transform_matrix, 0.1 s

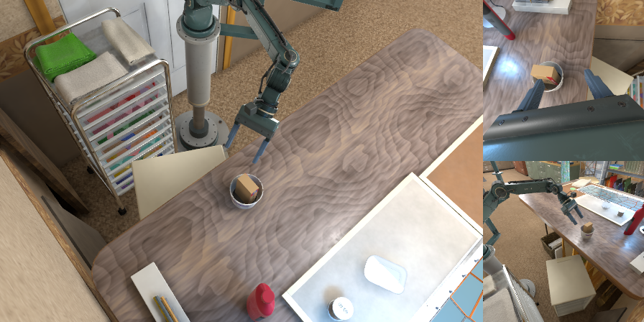R 655 206 1104, 64 -32 -70, -43 -90 3, 78. Camera 1165 149 2032, -46 5 -89, -7 99 10
matrix: 0.642 -0.425 0.638 0.655 -0.281 -0.905 -0.320 0.206 0.714 0.026 -0.700 1.104; gripper: 0.078

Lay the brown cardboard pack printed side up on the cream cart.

matrix: 0.516 -0.459 0.723 0.655 -0.256 -0.888 -0.381 0.255 0.818 0.011 -0.576 1.089
